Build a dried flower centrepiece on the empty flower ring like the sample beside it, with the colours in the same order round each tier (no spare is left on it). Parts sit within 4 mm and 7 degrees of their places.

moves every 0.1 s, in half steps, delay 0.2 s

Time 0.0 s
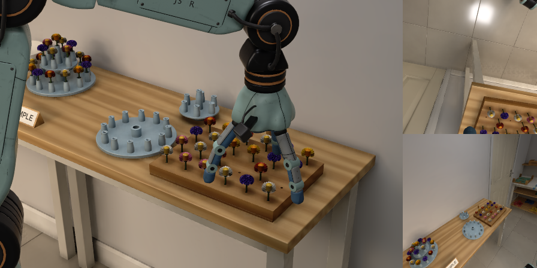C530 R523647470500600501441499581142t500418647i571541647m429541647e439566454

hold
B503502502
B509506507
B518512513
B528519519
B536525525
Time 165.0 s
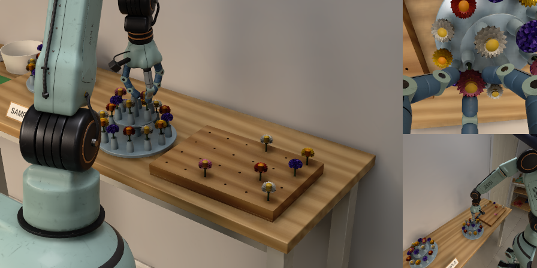C530 R464687625502600509469492595028t500479646i520511646m481511646e449571552

R500502500t500497500i503502500m497502500
hold
hold
Rt500498500
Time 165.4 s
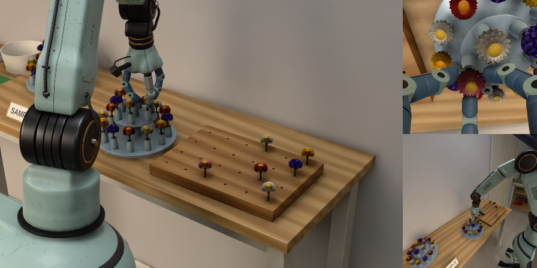C530 R464690625502600509469492595031t500477646i521512646m480512646e449572554

Rt500498500
R500486500m499501500
R502468499498500501500t500498500i501501500m498501500
R515458489t500498500
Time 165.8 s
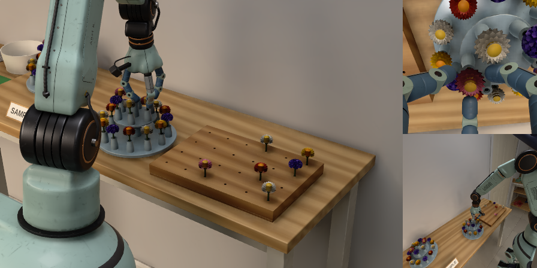C530 R464690625502600509469492595035t500475646i523513646m478513646e449572554

R534458479498498501500
R560472464497494502500
R581492452497490502500
R591506446497490499500
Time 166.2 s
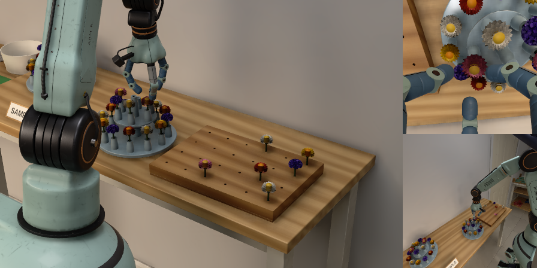C530 R467682623502600508469493595039t500472647i524514646m476514646e449570549

R593510445497490499500
R593512445497488499500
R593514445497488499500
R593514445496488497500
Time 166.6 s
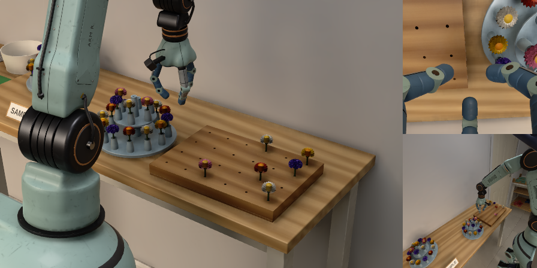C530 R486682612500600506462494592039t500472647i524514646m476514646e453569545

R591514446496490497500
R593514445497490499500
R593514445497488499500
R591514446496488497500
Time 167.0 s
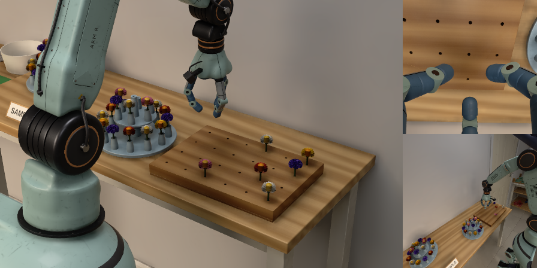C530 R509685599499600505453495588039t500472647i524514646m476514646e462572546

R593514445496490497500
R594514447496490497500
R591514446496488497500
R588516448497488499500
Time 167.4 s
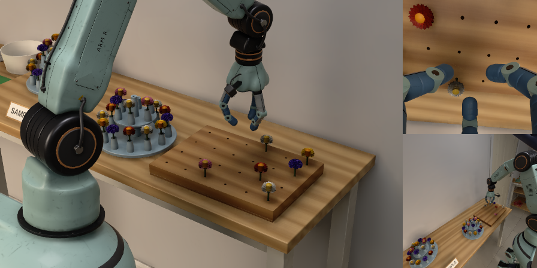C530 R527688589499600503446497584039t500472647i524514646m476514646e469575546

R584520450497490499500
R565526461497492499500
R538530478
R517524493498498497500
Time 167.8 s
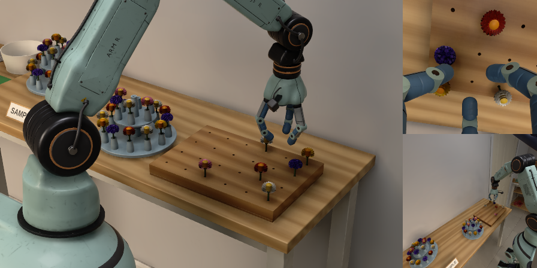C530 R547691578499600501439498580039t500472647i524514646m476514646e481581546

R503510498
hold
hold
R500510500
